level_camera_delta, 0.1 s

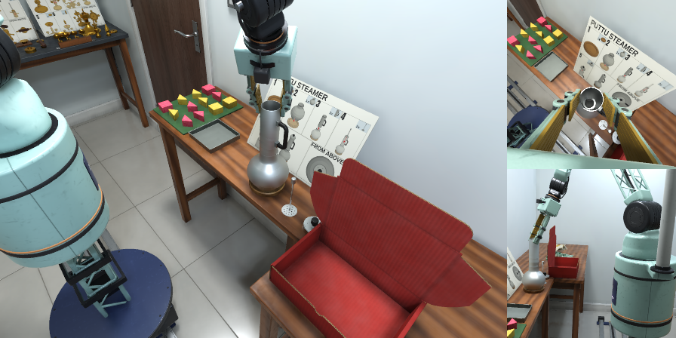R 51 430 721, 10 90 42, 97 0 -25, 56. Camera 744, 1 68 73, 100 -1 0

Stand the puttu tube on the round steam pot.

R500501500500500500520
